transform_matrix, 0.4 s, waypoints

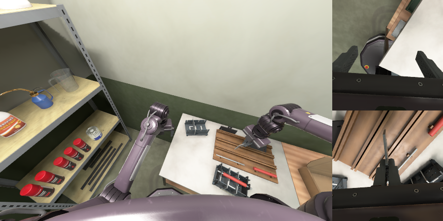R 379 -492 832, 0 0 -100, -97 -24 0, 3. L 444 1 883, 0 0 -100, 0 -100 0, 110. Base. Camera 132 -9 1454, 65 -4 -76, -6 -100 0
right matrix: 0.237 -0.972 -0.002 0.379 -0.972 -0.237 -0.004 -0.492 0.003 0.003 -1.000 0.832; gripper: 0.003
left matrix: 1.000 0.000 -0.002 0.444 0.000 -1.000 0.002 0.001 -0.002 -0.002 -1.000 0.883; gripper: 0.110
base: 0.000 0.000 0.000

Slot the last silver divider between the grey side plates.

right matrix: 0.638 -0.770 -0.003 0.441 -0.770 -0.638 -0.004 -0.427 0.001 0.005 -1.000 0.833; gripper: 0.000
left matrix: 1.000 0.000 -0.002 0.443 0.000 -1.000 0.001 0.001 -0.002 -0.001 -1.000 0.883
